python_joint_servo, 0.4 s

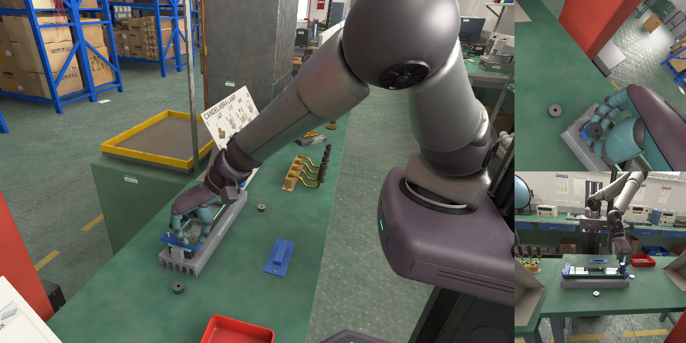R joints -56 58 -55 115 -60 -40 83, 530 133 913, -1 1 -100, 95 32 0, 17, tips 15 29 124, 24 61 126, 6 60 125, -10 42 56, -22 42 51. Torso joints 751. Base. Camera 258 587 1376, 24 -84 -49, -95 -30 4
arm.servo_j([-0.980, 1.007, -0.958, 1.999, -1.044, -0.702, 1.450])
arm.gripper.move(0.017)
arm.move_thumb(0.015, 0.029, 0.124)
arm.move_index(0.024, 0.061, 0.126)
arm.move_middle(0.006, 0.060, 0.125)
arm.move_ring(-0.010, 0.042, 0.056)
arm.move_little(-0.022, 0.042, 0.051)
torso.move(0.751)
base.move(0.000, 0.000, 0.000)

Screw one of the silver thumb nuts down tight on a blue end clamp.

arm.servo_j([-1.055, 0.979, -0.938, 2.016, -1.013, -0.473, 1.673])
arm.gripper.move(0.002)
arm.move_thumb(0.020, 0.047, 0.119)
arm.move_index(0.022, 0.052, 0.123)
arm.move_middle(0.006, 0.053, 0.122)
arm.move_ring(-0.010, 0.042, 0.057)
arm.move_little(-0.021, 0.041, 0.051)
